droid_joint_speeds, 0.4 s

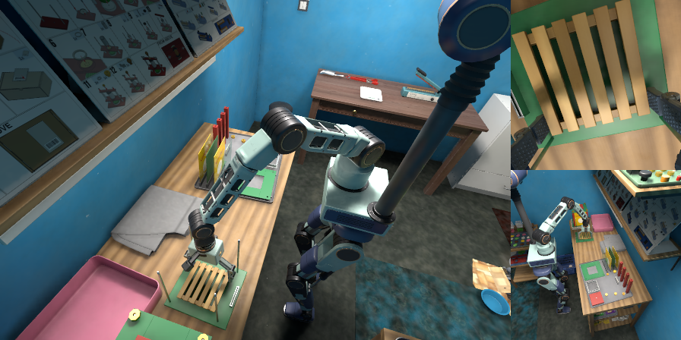R joints -43 61 0 84 7 37 130, 419 385 16, -8 2 -100, 100 -5 -8, 138. Torso joints 422. Base. Camera 210 768 928, 16 -71 -68, -96 -28 7

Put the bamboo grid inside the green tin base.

[-0.11, -0.06, -0.09, 0.16, -0.03, -0.23, 0.08, 0.00, 0.000, 0.000, 0.000, 0.000]
